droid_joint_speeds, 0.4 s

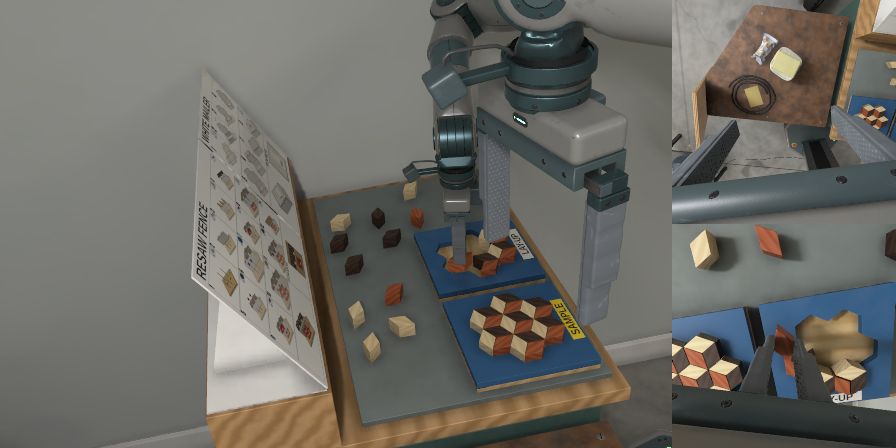R joints 63 71 -96 128 -117 72 -86, 403 -370 101, 0 0 -100, -54 -84 0, 26. L joints 121 31 -102 82 -65 98 -130, 646 197 550, 0 0 -100, 0 -100 0, 128. Torso joints 925. Base. Camera 965 610 955, -26 -79 -56, -91 39 -13

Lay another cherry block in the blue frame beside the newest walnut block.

[-0.14, 0.35, -0.10, 0.17, -0.19, -0.21, -0.65, 0.89, 0.00, 0.00, 0.00, -0.01, 0.00, 0.00, -0.01, 0.00, 0.000, 0.000, 0.000, 0.000]
